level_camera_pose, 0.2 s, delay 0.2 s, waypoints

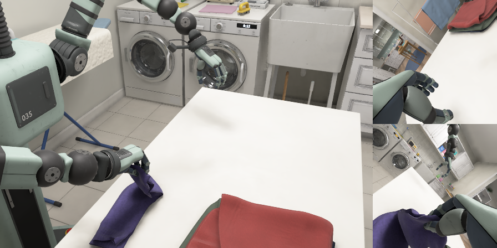R -125 533 677, 26 90 35, 56 -44 70, 0, tips 13 31 105, 18 44 106, 4 44 107, -11 38 103. L 72 445 1016, 0 100 1, -85 0 53, 49, tips 12 -8 105, 18 -70 106, 3 -70 105, -11 -71 102. Base. Camera 640, 0 51 86, 100 1 0
R469633419526590535556456570000t500500500i500500500m500500500r500500500 L518611504500600501415500553049t500500500i500500500m500500500r500500500 B500500500

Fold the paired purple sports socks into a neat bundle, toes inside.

R466638415528587542549450572000t504537479i497476488m501486492r500501499 Lr500501500
